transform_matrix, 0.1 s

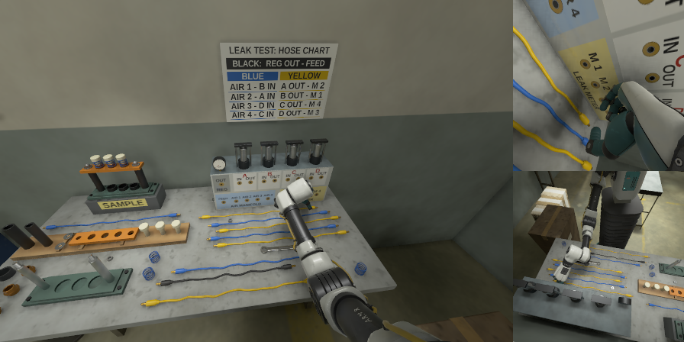R 570 -487 904, -13 -53 -84, 97 -24 0, 18, tips 17 24 106, 17 70 107, 6 44 74, -10 40 66, -21 39 60. Base. Head -22 33. Camera 85 -38 1498, 76 -31 -56, -38 -93 1
matrix: 0.205 0.970 -0.130 0.570 0.815 -0.242 -0.527 -0.487 -0.543 0.002 -0.840 0.904; gripper: 0.018; thumb: 0.017 0.024 0.106; index: 0.017 0.070 0.107; middle: 0.006 0.044 0.074; ring: -0.010 0.040 0.066; little: -0.021 0.039 0.060
base: 0.000 0.000 0.000
head: -0.385 0.578

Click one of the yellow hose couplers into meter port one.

matrix: 0.197 0.970 -0.141 0.569 0.797 -0.242 -0.553 -0.492 -0.571 -0.004 -0.821 0.899; gripper: 0.024; thumb: 0.016 0.019 0.106; index: 0.016 0.075 0.107; middle: 0.006 0.044 0.075; ring: -0.010 0.040 0.067
